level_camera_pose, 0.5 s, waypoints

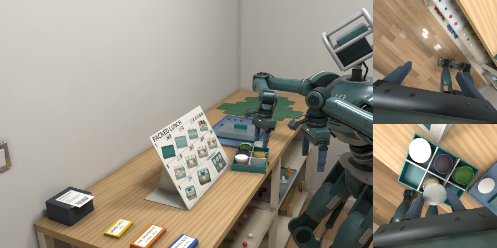R 314 655 1558, -11 99 -5, -42 -1 91, 55. L 394 531 1107, 0 100 0, -10 0 99, 110. Base. Camera 751, -1 34 94, 100 3 0
R578664640489599495458499591055 L598633527500600500490500599110 B500500500

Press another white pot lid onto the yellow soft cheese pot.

R579666638489599495458500591045
